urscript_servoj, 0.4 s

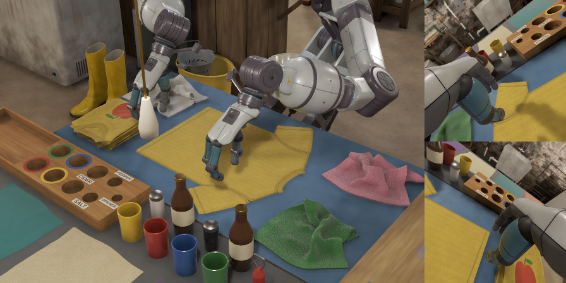R joints 128 7 -89 75 59 -73 63, 883 201 907, 0 0 -100, 99 16 0, 51, tips 22 23 153, 30 93 154, 6 95 154. L joints 90 52 -27 80 49 -81 17, 886 537 900, -1 0 -100, -99 -16 1, 51, tips 21 -23 153, 29 -93 154, 6 -95 154. Torso joints 292. Base. Camera 1669 1528 1805, -50 -67 -55, -79 62 -3
servoj([2.2277, 0.1232, -1.5554, 1.3114, 1.0359, -1.2801, 1.1066]) # right
rq_move(145) # right
set_thumb([0.022, 0.023, 0.153]) # right
set_index([0.030, 0.093, 0.154]) # right
set_middle([0.006, 0.095, 0.154]) # right
servoj([1.5686, 0.8999, -0.4762, 1.4018, 0.8543, -1.4224, 0.3000]) # left
rq_move(146) # left
set_thumb([0.021, -0.023, 0.153]) # left
set_index([0.029, -0.093, 0.154]) # left
set_middle([0.006, -0.095, 0.154]) # left
set_torso([0.292])
set_base([0.000, 0.000, 0.0000])

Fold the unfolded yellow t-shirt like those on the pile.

servoj([2.1907, 0.0600, -1.5526, 1.1668, 1.0272, -1.2124, 1.0184]) # right
rq_move(165) # right
set_thumb([0.022, 0.027, 0.153]) # right
set_index([0.029, 0.088, 0.154]) # right
set_middle([0.006, 0.091, 0.155]) # right
servoj([1.6141, 0.8218, -0.5107, 1.2743, 0.7910, -1.3673, 0.2739]) # left
rq_move(167) # left
set_thumb([0.021, -0.027, 0.153]) # left
set_index([0.029, -0.088, 0.154]) # left
set_middle([0.006, -0.088, 0.154]) # left
set_base([0.000, 0.000, -0.0001])
